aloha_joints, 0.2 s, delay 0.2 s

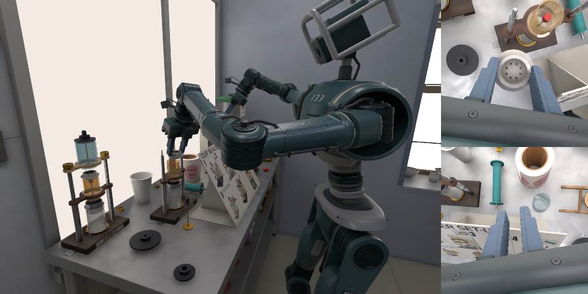R joints 130 82 -106 130 -97 81 47, 420 -326 365, 57 0 -82, 1 -100 1, 16. L joints 83 25 -70 87 -105 83 17, 562 40 288, 31 -29 -90, -68 -73 0, 39. Torso joints 494. Base. Camera 340 812 508, 9 -96 -26, -100 -9 0
[1.448, 0.430, -1.214, 1.527, -1.831, 1.448, 0.299, 0.35, 2.265, 1.439, -1.845, 2.270, -1.684, 1.417, 0.825, 0.14, 0.494, 0.000, 0.000, 0.000]

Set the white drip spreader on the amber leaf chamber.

[1.542, 0.181, -1.215, 1.224, -1.802, 1.453, 0.178, 0.31, 2.265, 1.437, -1.845, 2.270, -1.684, 1.417, 0.826, 0.14, 0.494, 0.000, 0.000, 0.000]
